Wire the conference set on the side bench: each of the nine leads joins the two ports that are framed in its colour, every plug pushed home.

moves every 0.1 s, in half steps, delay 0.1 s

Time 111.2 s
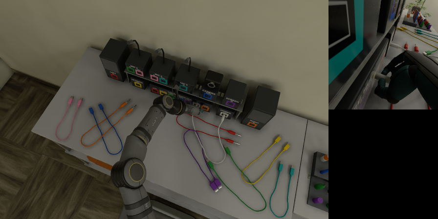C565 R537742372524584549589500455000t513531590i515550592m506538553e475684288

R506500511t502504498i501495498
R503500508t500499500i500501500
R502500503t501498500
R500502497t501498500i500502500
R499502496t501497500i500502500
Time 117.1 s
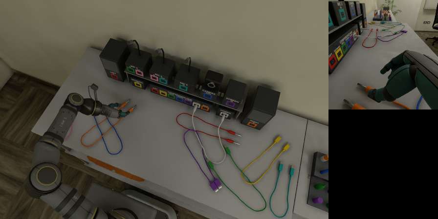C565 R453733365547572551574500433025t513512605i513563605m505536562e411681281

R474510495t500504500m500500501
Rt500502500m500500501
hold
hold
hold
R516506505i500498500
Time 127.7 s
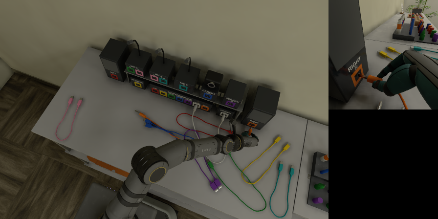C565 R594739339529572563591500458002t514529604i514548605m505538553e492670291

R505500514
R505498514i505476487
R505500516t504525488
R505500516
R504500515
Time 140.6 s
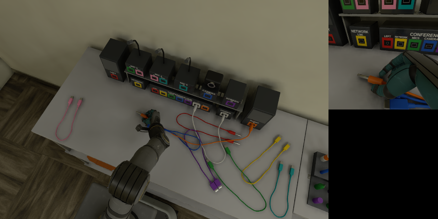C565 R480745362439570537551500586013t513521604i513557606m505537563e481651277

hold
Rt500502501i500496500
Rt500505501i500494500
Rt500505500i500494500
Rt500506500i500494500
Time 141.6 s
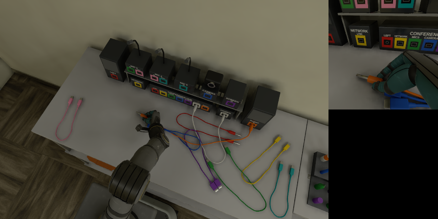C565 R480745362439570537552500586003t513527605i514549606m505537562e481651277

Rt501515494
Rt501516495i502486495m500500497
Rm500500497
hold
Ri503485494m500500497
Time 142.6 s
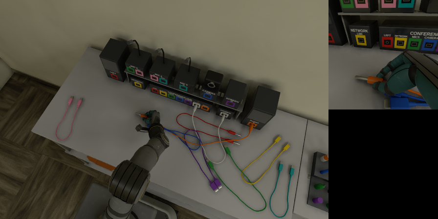C565 R480745362439570537552500586002t512528605i514548606m505537555e481651277

R503480498m500501498
R509462496500504500500
R523450490500510500500
R546448481500522500500
R570450473498534501500
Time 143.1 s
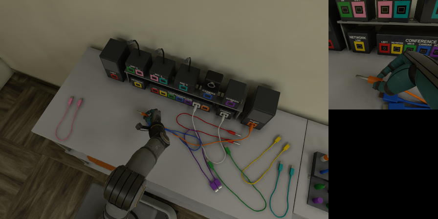C565 R484737361442571540557500582002t512528605i513548606m505538553e478648271

R581444468498544501500
R582430466500550500500
R572412469499554498500
R563402473499554498500
R554412475500548500500
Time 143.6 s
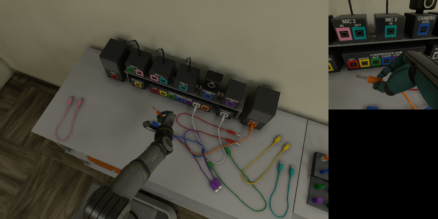C565 R501720354461571559583500556002t512528605i513548606m505538553e468642257

R549426479498544501500
R546446481500536500500
R538468487499528498500
R530488490500520500500
R527500493498516501500
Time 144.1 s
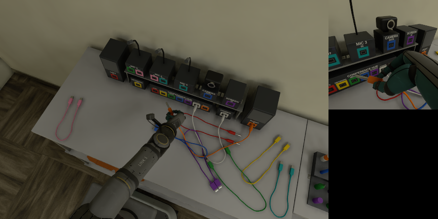C565 R511709350478571567595500532002t512528605i513548606m505538553e462640250

R527502493500514500500e493500508
R527504490499514498500e487500512
R527502490499514498500t505524490e482500516
R526504491500514500500e482500519
R526506491500516500500
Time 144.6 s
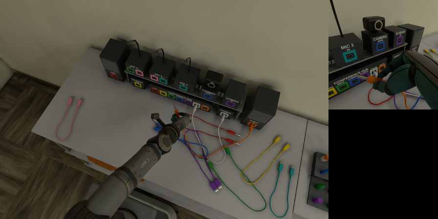C565 R517710348485571568598500521002t513528605i513548606m505538553e459641253

R526516491500516500500
R526526491500518500500
R526532491500518500500
R527532490498518501500
R527530490498518501500
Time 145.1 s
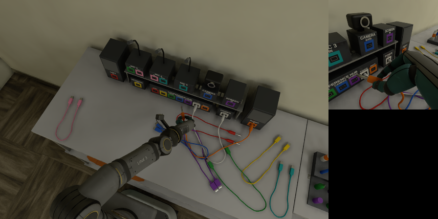C565 R523715346495571570600500508002t513528605i513548606m505538553e452643262

R534542492498524501500
R544568495500536500500
R556590505500548500500
R563596521498552501500
R562584536498546501500
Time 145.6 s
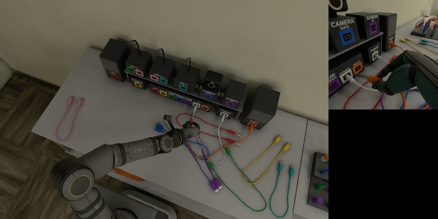C565 R533730347514571568598500479002t514528605i513548605m505538553e444656285

R553564545498536501500
R539542543500522500500
R524522532500512500500
R513506520
R504500509
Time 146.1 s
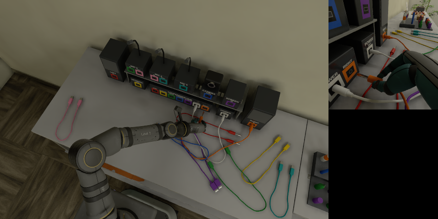C565 R542740354526572564593501462002t514528605i513548605m505538553e447668298

hold
hold
hold
R501496502504498499500
R502496503506498498500t501524490
R504496505506498498500
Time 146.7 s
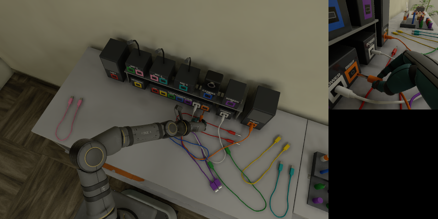C565 R542739355525571566593501463002t514528605i513548605m505538553e446668299

R505498506
R505498506
R503500508
R503500508
R504500509
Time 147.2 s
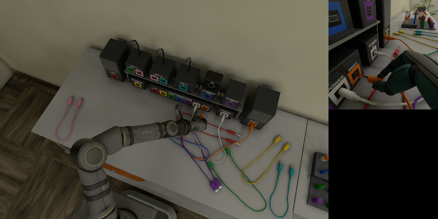C565 R543739357526570567593501463002t513528605i513548606m505538553e447669299

R506500508
R505500506
hold
hold
hold
R501500502503500500500t502526489i505476488
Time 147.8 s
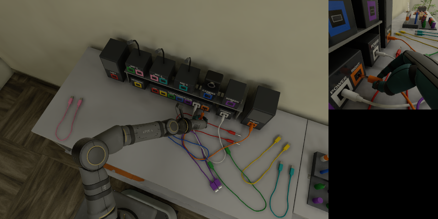C565 R543739358526570567593501463002t513528605i513548606m505538553e448669300

R501502502506500498500t502527488i505475487
R504502505
R504500509
R507498512
R507500512
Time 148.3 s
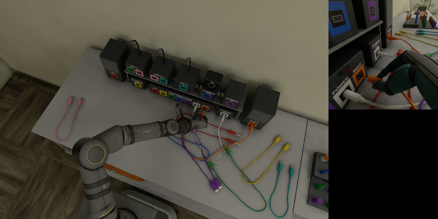C565 R544739360526568569593501463002t513528605i513548606m505538553e447671301

R507500512
R505500514
R505500516
R504502515
R504500512
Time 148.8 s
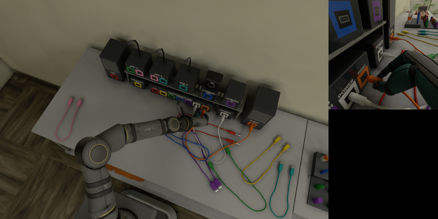C565 R545739362527568568593501463002t512528605i513548606m505538553e449672302

Rt504527487
hold
hold
R501500504
R501500502t503520492i504480491
Rt501507498i501493498
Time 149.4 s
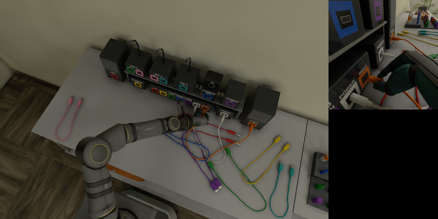C565 R545739362527568569593501463002t512529604i513548606m505538553e449672302

Rt500499500i500501500
Rt500499500i500501500
Rt500499500i500501500
Rt500498500i500502500
Rt500495499i499506499m500500501
Rt501495500m500501503
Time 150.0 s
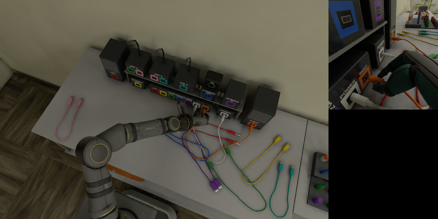C565 R545739362526568569593501463006t512526604i513552606m505538553e449672302

Rt501498500i500504499m500500504
Ri500501500m500499507
hold
Rm500500503
Rm500500502
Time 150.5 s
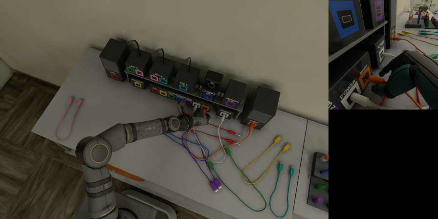C565 R545739362526568569593501463011t512523604i513556605m505537560e449672302

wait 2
R498498494498500501500m500500501
R496498491
R495500486496500501500m500500501
R495500486496502501500
R495500486496502501500
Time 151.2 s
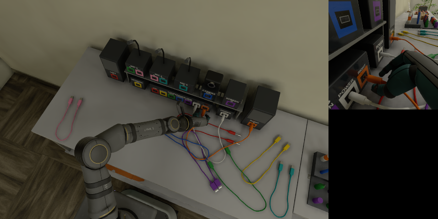C565 R544739361526569568593501463011t512523604i513556605m506537562e449671301

R495500486496502501500
hold
R499500496
hold
Rt500502500i500497500
Rt500505500i500495500
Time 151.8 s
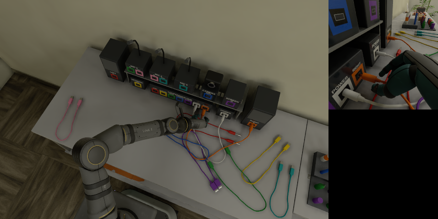C565 R543739359526571566593500462011t512523604i513556605m506537562e448670300

hold
Rt500504500i501495500
Rt500504500i501495500
Rt500504500i501495500
Rt500504500i500495500
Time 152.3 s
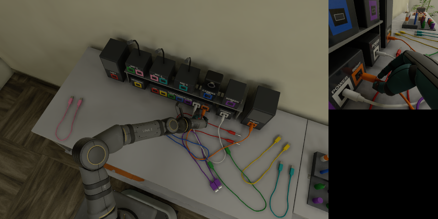C565 R543739359526571566593500462001t513529604i514549606m506537562e448670300

Rt500504500i500499500
R501500502i500501500
Rt500504499i501494498
Rt501508497i502488496m500500497
Rt502512495i503484494
Ri502487495
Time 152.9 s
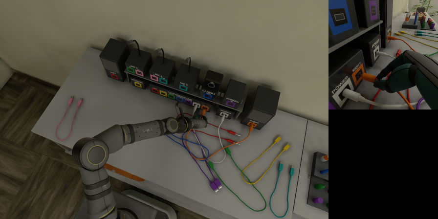C565 R543739359527571566593500462000t513532604i514546605m506537561e448670300

R501500504t500506498i500493498m500500497
R501500512
R502502513m500500497
R502502516t501506498
R504502519
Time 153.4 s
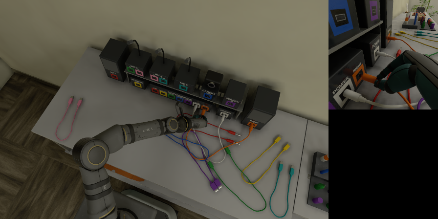C565 R544739359527571565592500462000t512532604i514546606m506537557e448670300

R504502522
R504502525m500500501
R505504526
R505504526
R505504526
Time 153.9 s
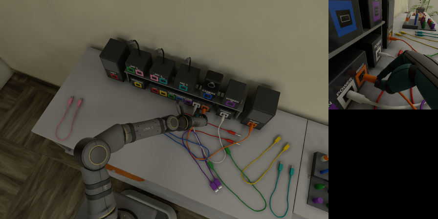C565 R544739361527571565592500462000t511533604i514546606m506537557e449671301

hold
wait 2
R501506522
R501506524
R502506526
R501506529
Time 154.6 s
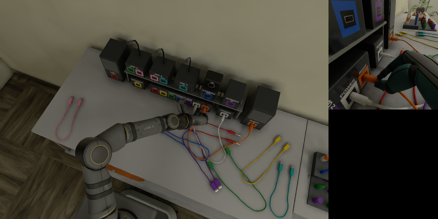C565 R545739362527571565592500461000t511533604i513546606m506537557e450671302

hold
R500506527
R502506519t503503499i501495498m500500501
R500506510t502497500i500502499m500500504
R500506503t502493500i499506499m500500505
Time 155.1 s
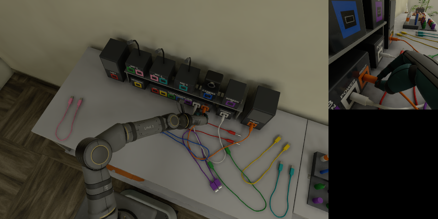C565 R545739362527571565592500461000t511532604i513547606m506537558e450671301

R499504496t501492501i499507500
R500502493t501493501i499507500
R501500492t500497500i499506500
Ri500502500
R501496494t500498500i500502500
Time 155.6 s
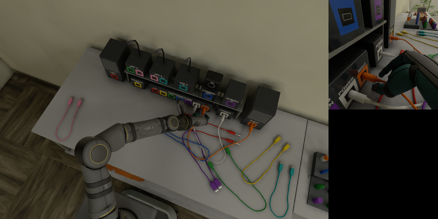C565 R544739361526571566593500462009t512524604i513555605m506537562e449671301

R499492496t500496500i500503500
R498486491
R495478484t500494500i500506500
R491470472i500504500
R481462454
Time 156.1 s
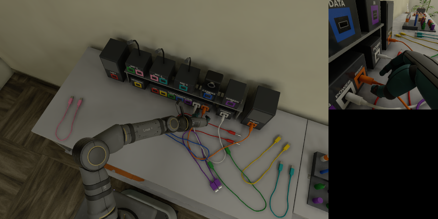C565 R543736358526571566593500462018t512519604i513561605m506537562e448667298

R477456440
R479462441
R483472453
R490486473
R496494488
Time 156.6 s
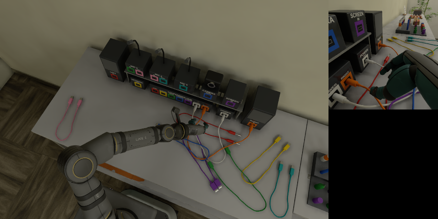C565 R539728347526570566593500463019t512517604i513561605m506537562e442660289

hold
hold
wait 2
Re506494495
hold
hold
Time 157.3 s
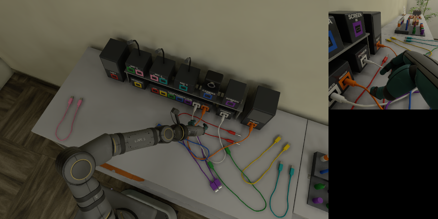C565 R539728347526571566593500462019t512517604i513561605m506537562e443659289

Re512490493
hold
Re517484490
hold
hold
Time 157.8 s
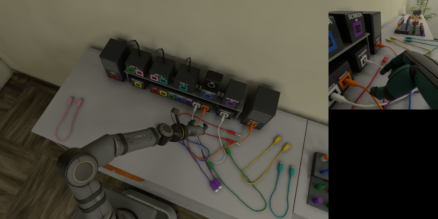C565 R539728347526571566593500462019t512517604i513561605m506537562e445657287

hold
hold
hold
hold
Re494506505
Re488510507
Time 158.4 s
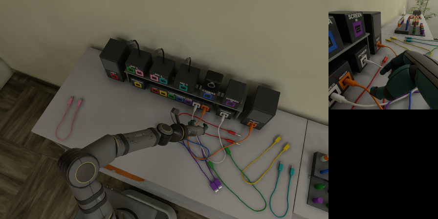C565 R539728347526571566593500462019t512517604i513561605m506537562e445657287

Re486512508
Re488512507
hold
Re492508506
hold
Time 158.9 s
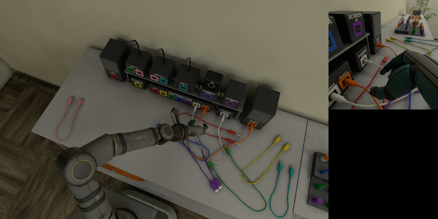C565 R539728347526571566593500462019t512517604i513561605m506537562e443659289

Re492508506
hold
Re492510506
hold
Re490510507
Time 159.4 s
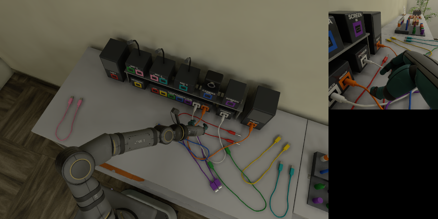C565 R539728347526571566593500462019t512517604i513561605m506537562e441660290

hold
Re492508506
hold
hold
hold
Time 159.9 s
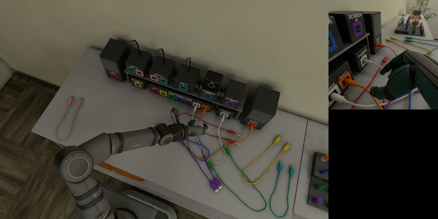C565 R539728347526571566593500462019t512517604i513561605m506537562e440662291

hold
Ri500501500
Rt500495501i499507501
Rt500486501i499516501
Rt500477500i500523499
Rt501477498i501521498
hold
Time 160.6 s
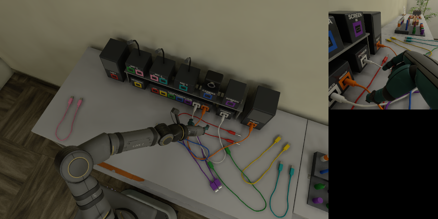C565 R539728347526571566593500462051t512497605i512584605m506537562e440662291

hold
Rt500497499
hold
hold
R494500499500490500500t500508500i500491500
R486504498500478500500t500512497i500485493
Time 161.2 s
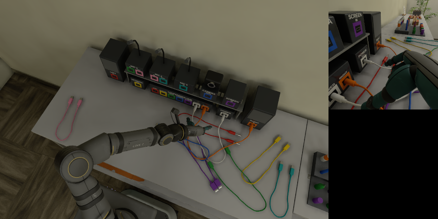C565 R539728347526571566593500463060t513490603i513589604m506537562e440661290

R474508495498460501500t500516490i500484489
R464512495498444501500t500513488i500489488
R455508496501432502500t500511490i500490493
R450500500504428499500t501510495i501491497e607452406
R447496502504426499500t500501500i500500499e569476436
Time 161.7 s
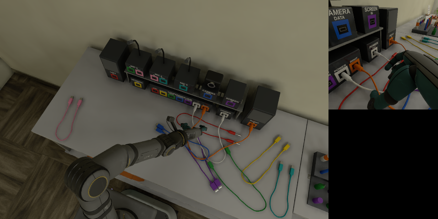C565 R531731346501571570600501498028t513511592i513566592m506537562e463645272

R443504500502424499500t500502499i500499500e539492471
R443510497498424501500i500498500e523502500
R442514496500422503500t500505498i501494499m500500499e510512527
R442516496498422504500t500507498i501492497m500500497e503522550
R442518496497420502500t500502500i500499500m500499500e499532568
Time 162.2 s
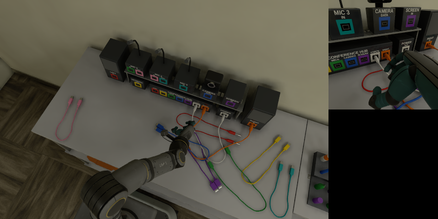C565 R517731346463570561584498554021t513515590i514561591m506537562e468646272

R443516497497420502500i500500501e496542582
R443516497498422501500i499503502m500500502e492554590
R446518498498424501500e491564592
R449518498501426502500e490572587
R457516499501438502500e489568573
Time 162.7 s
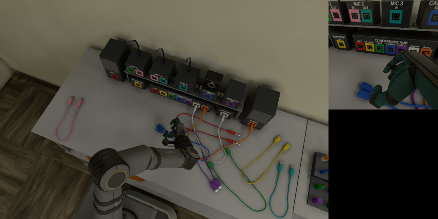C565 R503735344435571527539500592019t513517591i514561592m506537562e466658291

R469512498501454502500e489556553
R482508499501474502500e491536532
hold
R498500501500496500500
hold
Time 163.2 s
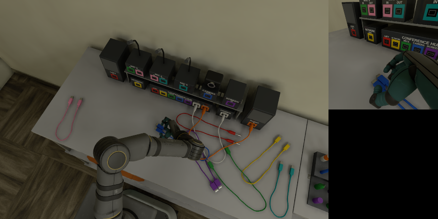C565 R497737343430570509512500599020t513517591i514561592m506537562e465666298

R500498500500500500500
hold
Rt500501500i500498500
R502504503500508500500i500498499e491502504
R500508507500520500500t501504499i501496498m500500499e478506507
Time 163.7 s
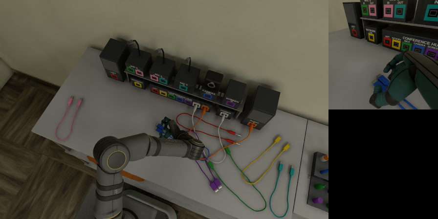C565 R497737343430571509512500599019t513517591i514560592m506537562e464665298

R500512510500528500500t501503500i500499500m499500500e469504505
R500512513500532500500t500503500i500497500e469498498
R501514512500534500500t500499500i500501501
R501514512500536500500t500499500
R501514512500534500500t501500500
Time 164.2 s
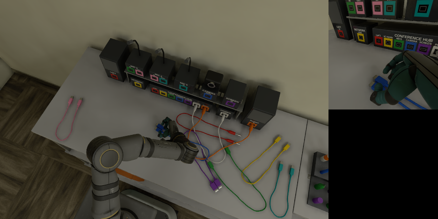C565 R497740346433570524534500594015t514520590i514558591m505537562e458665298

R500514513500530500500
R500514510500526500500t500501500m501500500
R500516510500526500500
R500520507500520500500
R501526504500514500500
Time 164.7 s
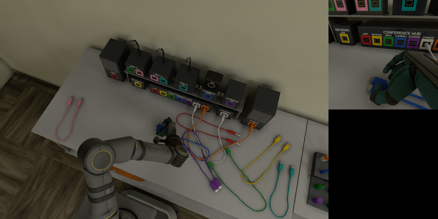C565 R497743349440570539554500584015t514520590i514559592m505537562e453664297

R501526502
R501518502
R498512501
R500510503i500499500
Rt497503501i500495500
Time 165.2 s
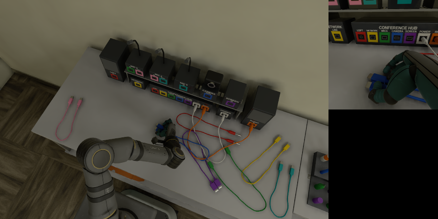C565 R498747350442570541558500581014t518521589i514559592m506537562e453665298

hold
Rt496503502i500495500
Ri501495500
Rt496502502i501495500
Ri501495500
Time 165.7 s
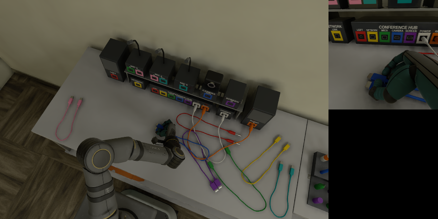C565 R498747350442570541558500582006t519525589i515552592m506537562e453666298

Rt496502501i500500499
Rt496502501i500501499
Rt496502501
Rt496502501
Rt496502501
